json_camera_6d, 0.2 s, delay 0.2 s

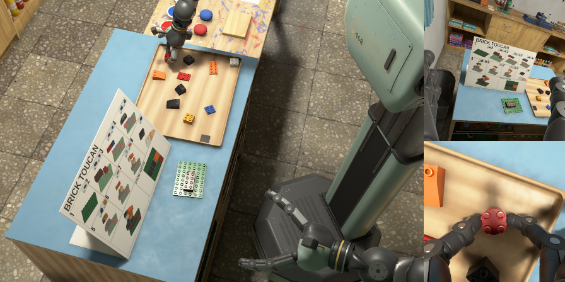R -166 -327 1807, -32 55 77, -19 -83 52, 26, tips 0 -23 145, 23 98 133, 0 20 146, -23 98 133. L 100 181 952, -88 -22 41, 35 -90 27, 126, tips 0 76 145, 23 -74 147, 0 -74 147, -23 -74 147. Base. Camera 2166, 2 -53 -85
{"right": {"position": [-0.166, -0.327, 1.807], "rotation": [-0.929, -0.017, -0.370, -0.192, -0.832, 0.520], "gripper": 0.026, "thumb": [0.000, -0.023, 0.145], "index": [0.023, 0.098, 0.133], "middle": [0.000, 0.020, 0.146], "ring": [-0.023, 0.098, 0.133]}, "left": {"position": [0.100, 0.181, 0.952], "rotation": [-0.311, -0.379, -0.871, 0.351, -0.898, 0.265], "gripper": 0.126, "thumb": [0.000, 0.076, 0.145], "index": [0.023, -0.074, 0.147], "middle": [0.000, -0.074, 0.147], "ring": [-0.023, -0.074, 0.147]}, "base": [0.000, 0.000, 0.000]}

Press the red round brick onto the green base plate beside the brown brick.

{"right": {"position": [-0.166, -0.335, 1.795], "rotation": [-0.929, -0.017, -0.370, -0.192, -0.832, 0.520], "gripper": 0.011, "thumb": [0.000, -0.003, 0.137], "index": [0.023, 0.090, 0.139], "middle": [0.000, -0.011, 0.132], "ring": [-0.023, 0.089, 0.139]}, "left": {"position": [0.100, 0.181, 0.952], "rotation": [-0.310, -0.379, -0.872, 0.351, -0.898, 0.266], "gripper": 0.126, "thumb": [0.000, 0.076, 0.145], "index": [0.023, -0.074, 0.147], "middle": [0.000, -0.074, 0.147], "ring": [-0.023, -0.074, 0.147]}, "base": [0.000, 0.000, 0.000]}
